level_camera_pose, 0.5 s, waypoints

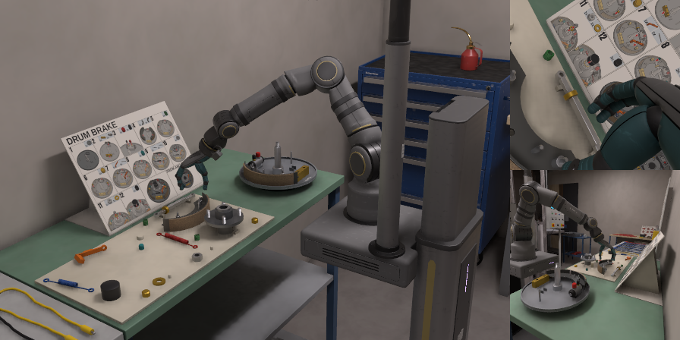R -204 737 1663, 1 100 -1, -98 1 20, 55, tips 12 5 104, 20 73 105, 5 73 105. Base. Camera 1689, -1 38 92, 100 3 0
R449684666501600499402501520055t500500500i500500500m500500500 B500500500

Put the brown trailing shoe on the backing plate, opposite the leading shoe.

R451688652500600500413500549056i500499500
